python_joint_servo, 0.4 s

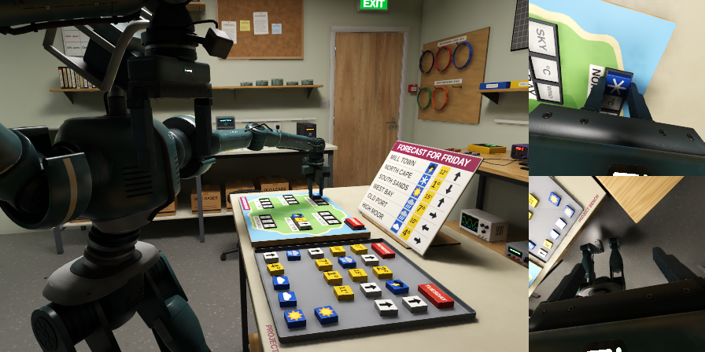R joints 152 45 -119 104 -46 100 -128, 358 -214 366, 0 0 -100, 0 -100 0, 110. L joints 95 81 -121 30 -66 78 -111, 282 778 42, 1 -1 -100, 84 54 0, 35. Torso joints 394. Base. Camera 648 -583 433, -40 89 -22, 92 40 -2
right.servo_j([2.661, 0.784, -2.069, 1.818, -0.796, 1.738, -2.236])
right.gripper.move(0.110)
left.servo_j([1.663, 1.407, -2.119, 0.530, -1.152, 1.359, -1.932])
left.gripper.move(0.035)
torso.move(0.394)
base.move(0.000, 0.000, 0.000)

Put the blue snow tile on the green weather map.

left.servo_j([1.665, 1.408, -2.119, 0.532, -1.154, 1.359, -1.931])
left.gripper.move(0.046)
